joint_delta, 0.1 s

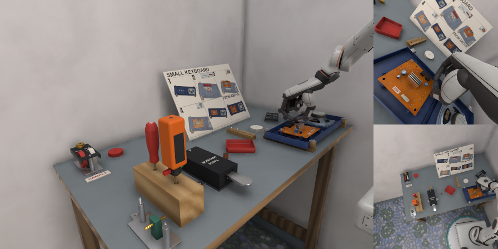R joints 30 3 127 41 42 -101, 525 -135 40, 1 1 -100, 94 34 1, 0, tips 24 55 154, 27 76 157, 9 64 89, -14 61 79, -31 59 72. Torso joints 441. Camera 55 762 364, 77 -55 -33, -59 -80 -4

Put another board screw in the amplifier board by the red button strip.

R499499500499500502500t502510495i501493496m500500500r500500500l501500500
